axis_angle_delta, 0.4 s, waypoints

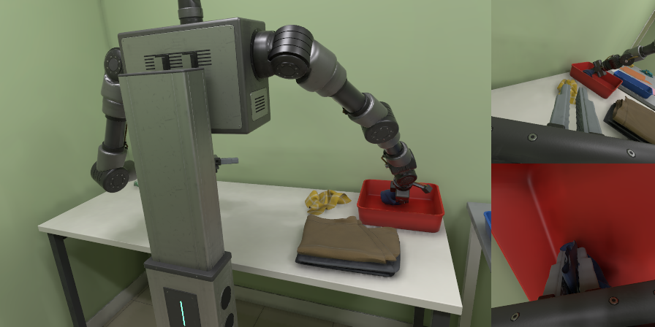R 635 -549 28, 63 -2 -77, -77 3 -63, 13. L 427 94 229, 54 -84 -7, -83 -55 14, 10. Base. Camera -789 -499 636, 87 39 -30, 39 -92 -8

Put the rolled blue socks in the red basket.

right position: 0.3 0.1 0.1; rotation: -0.02 -1.00 -0.03 4.6; gripper: 0.7
left position: 0.0 0.0 0.0; gripper: 1.0
base: 0.0 0.0 0.0
